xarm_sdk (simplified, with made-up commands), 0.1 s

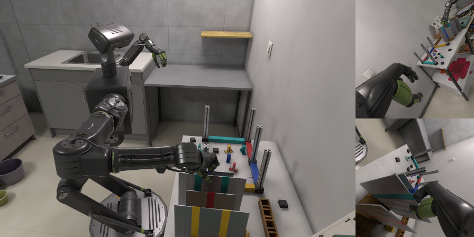R 376 -460 210, 45 -12 -88, 27 96 0, 0, tips 15 39 124, 24 52 125, 6 52 125, -10 40 59, -21 40 54. L 283 476 337, 22 -27 -94, -60 72 -35, 36, tips 15 -21 124, 24 -73 125, 6 -73 126, -10 -41 66, -22 -39 60. Base. Camera 182 -1022 793, 12 86 -50, 99 -14 0
right.set_servo_cartesian([376.2, -460.1, 210.0, 179.9, 27.8, 164.4])
right.set_gripper_position(0)
right.move_thumb(15.5, 39.4, 124.0)
right.move_index(24.3, 52.3, 125.1)
right.move_middle(6.4, 52.4, 125.0)
right.move_ring(-9.6, 39.7, 59.2)
right.move_little(-21.2, 40.1, 53.7)
left.set_servo_cartesian([283.2, 475.5, 336.7, -159.7, 0.0, -140.0])
left.set_gripper_position(323)
left.move_thumb(14.8, -21.2, 124.3)
left.move_index(23.5, -72.6, 125.3)
left.move_middle(6.5, -72.7, 125.7)
left.move_ring(-10.1, -40.6, 66.1)
left.move_little(-21.7, -38.7, 59.7)
base.move(0.0, 0.0, 0.0)

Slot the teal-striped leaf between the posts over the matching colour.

right.set_servo_cartesian([379.3, -455.0, 260.9, 183.1, 28.1, 166.1])
right.move_thumb(17.3, 56.1, 117.5)
right.move_index(21.9, 43.9, 121.6)
right.move_middle(5.7, 45.2, 121.4)
right.move_ring(-9.6, 40.7, 57.7)
right.move_little(-21.0, 40.6, 52.6)
left.set_servo_cartesian([283.1, 475.9, 336.5, -159.6, -0.1, -140.0])
left.set_gripper_position(322)
left.move_thumb(14.6, -21.3, 124.3)
left.move_index(23.5, -72.7, 125.3)
left.move_ring(-10.2, -40.9, 65.7)
left.move_little(-21.4, -38.6, 59.7)
